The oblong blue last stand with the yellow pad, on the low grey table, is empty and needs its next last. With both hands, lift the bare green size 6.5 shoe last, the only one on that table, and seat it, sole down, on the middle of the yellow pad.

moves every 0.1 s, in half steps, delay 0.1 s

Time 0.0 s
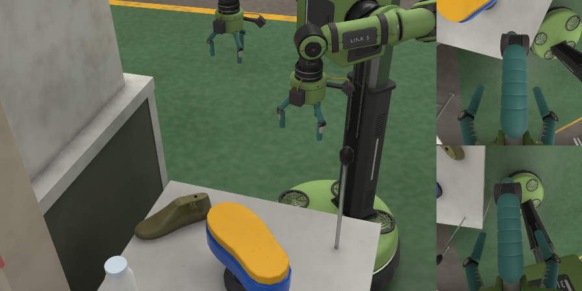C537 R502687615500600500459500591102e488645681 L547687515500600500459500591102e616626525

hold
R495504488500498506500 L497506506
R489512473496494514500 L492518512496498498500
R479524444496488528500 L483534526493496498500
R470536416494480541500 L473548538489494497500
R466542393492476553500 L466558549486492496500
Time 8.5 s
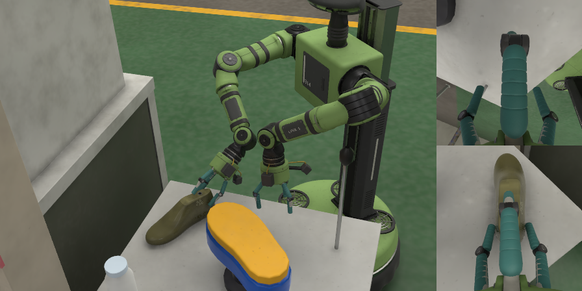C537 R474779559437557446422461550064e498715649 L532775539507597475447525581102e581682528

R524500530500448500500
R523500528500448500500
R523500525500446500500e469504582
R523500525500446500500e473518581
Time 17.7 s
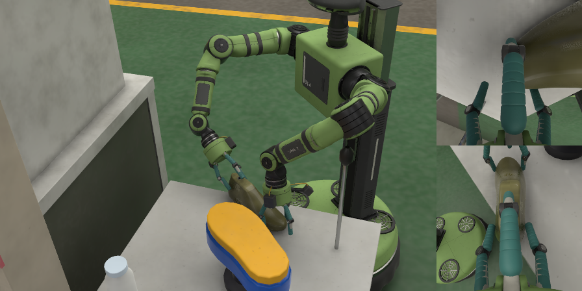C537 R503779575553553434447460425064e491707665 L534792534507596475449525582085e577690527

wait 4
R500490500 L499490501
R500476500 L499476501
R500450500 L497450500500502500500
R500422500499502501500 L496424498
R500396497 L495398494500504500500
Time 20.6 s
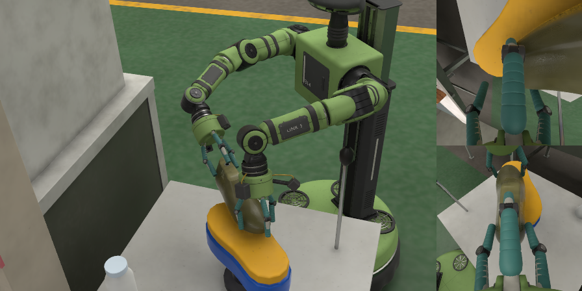C537 R495728531539545419429458443063e511698636 L516740484506593463469537588085e578681530

L497500503500502500500
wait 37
R499510501 L498508504
R499518501 L497516506
R497528503 L497526506500500500500
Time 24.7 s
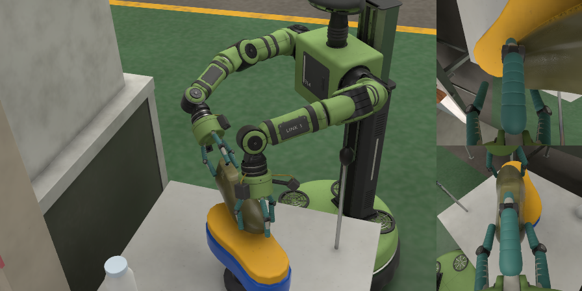C537 R495728531539545419429458443063e511698636 L516740483506593463469537588085e577681530

R496534501499498501500 L497532506
R496532501 L497530506
R499526501499498501539 L500524506
R500516500
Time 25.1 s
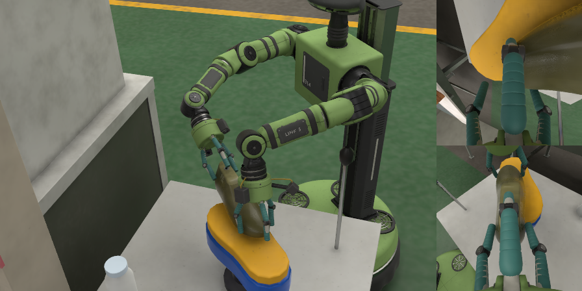C537 R494732531539545420430458443063e510701636 L515744484506593463468537587085e577682530

R501510501500500500500
L501504501500500500500
R499504501
hold
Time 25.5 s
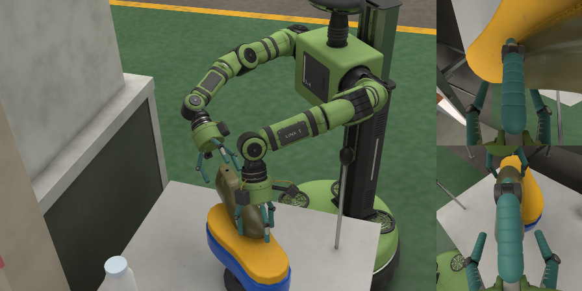C537 R495734531539544420430458442102e510702636 L515745484505593463469536588085e577683530

R497500503
R495494512 L500498500
R487486525
R478472544
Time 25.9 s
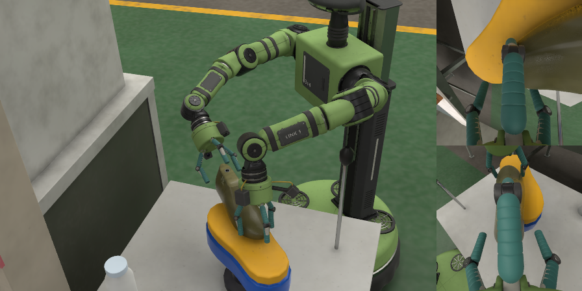C537 R494734532539545420430458442102e510702636 L515746484505593463468536588085e577683530

R471460561 L500498497
R465448572 L504496486496496498500
R465442578 L507496469492494497500
R465438578 L513494448485490495500
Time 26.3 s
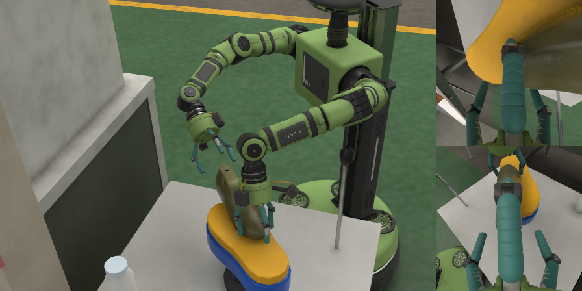C537 R490729539539545419430458443102e505694644 L515746484506593463468537588084e577683530

R467440573 L518496430481488493500
R473448557 L524494416476486492500
R480462540 L527494411475484490500
R488480522 L525494421478486490500
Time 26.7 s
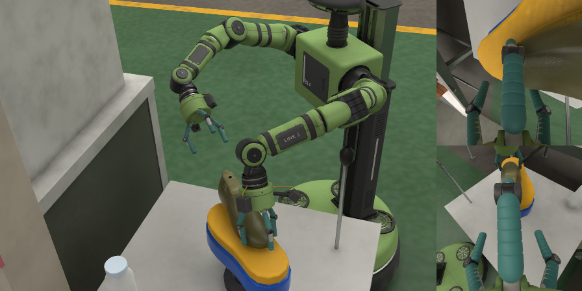C537 R485720550539544419430458443102e502685654 L518745475510589456465545582082e574685530

L522496437482488492500
R497498503 L513496461
hold
hold
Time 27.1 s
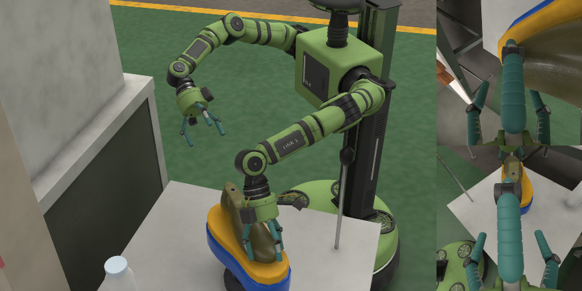C537 R484717553539545420430458442102e502683656 L521744464517584448462554575082e570689531

hold
hold
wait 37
L501498501499500499520
hold
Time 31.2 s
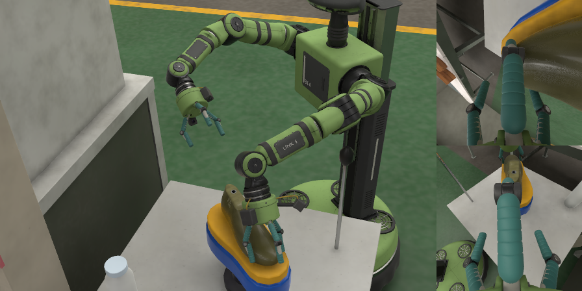C537 R484717553539545420430458442102e502684655 L521744463518583447462555574082e570689531

L501500501
hold
L500498503
L497488508
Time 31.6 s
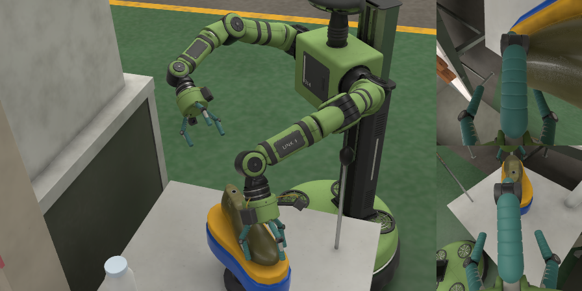C537 R484717553539545420430458442102e502684655 L522744463518583447462556574102e570689531

L495472518
L494454529
L496438544
L502424552
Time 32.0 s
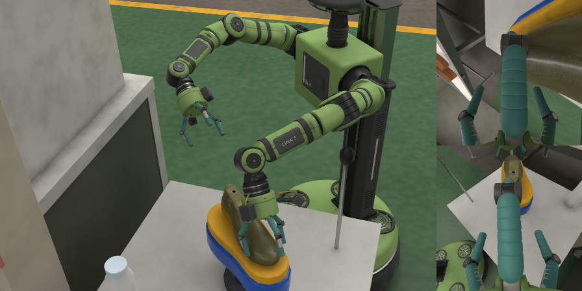C537 R484717553539545420430458442102e502684655 L521741465518583447462556574102e570687532

L507422556e532458503
L510430550
L511448536
L507470520
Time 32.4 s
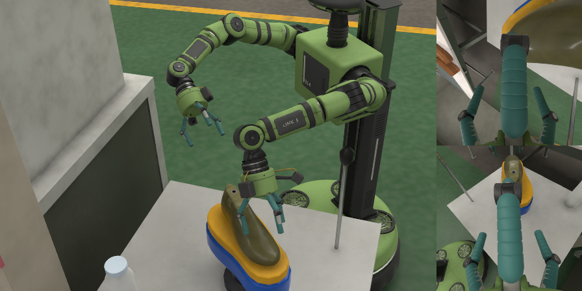C537 R484717553539545420430458442102e502684655 L521730473518583447462556574102e575680533

hold
hold
hold
hold
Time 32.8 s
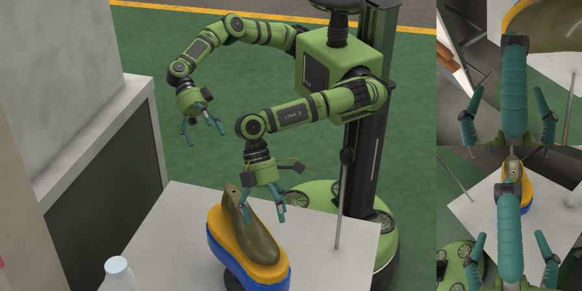C537 R484717553539545420430458442102e502684655 L522726476518583447462556574102e577678533

L507480507
L515456519
L527422532
L536398543
L537398544
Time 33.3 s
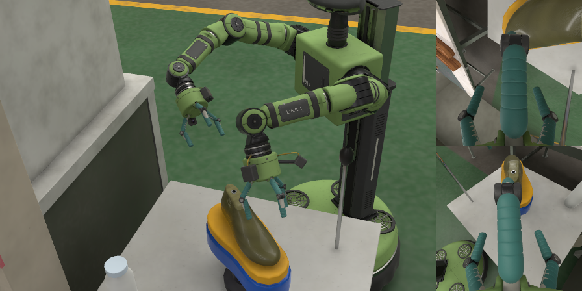C537 R483717553539545420430458442102e502684655 L524721478518583447462556574102e579675533

L532414538
L520446525
hold
L503490503
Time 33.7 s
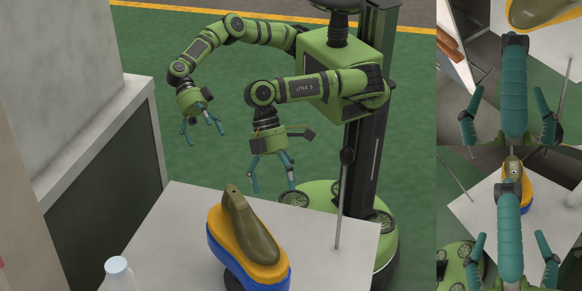C537 R484717553539545420430458442102e502684655 L529707484518583447462556574102e585669536

hold
hold
hold
hold
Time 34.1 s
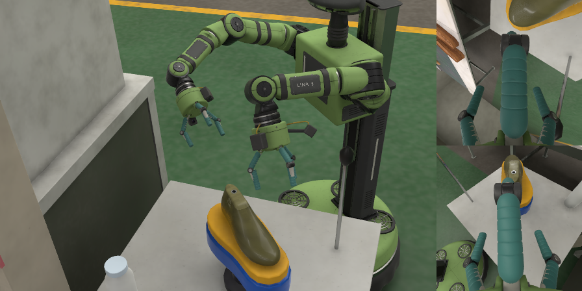C537 R484717553539545420430458442102e502684655 L529706484518583447462556574102e585668536

hold
hold
hold
hold
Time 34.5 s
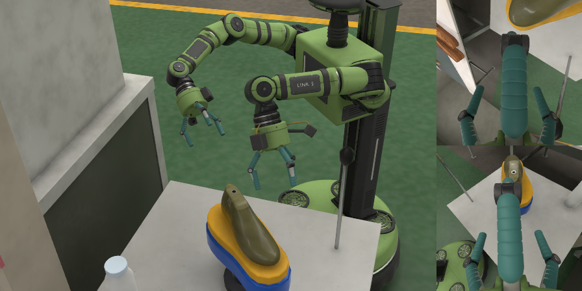C537 R484717553539545420430458442102e502684655 L529706484518583447462556574102e585668536

hold
hold
hold
hold
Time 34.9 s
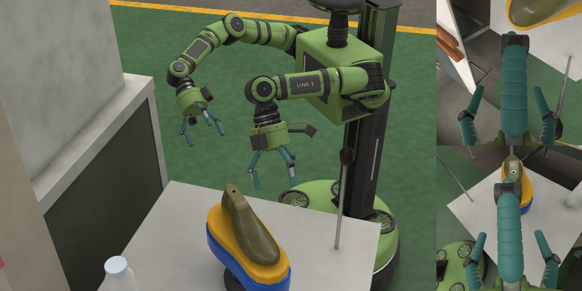C537 R484717553539545420430458442102e502684655 L529706484518583447462556574102e585668536

done
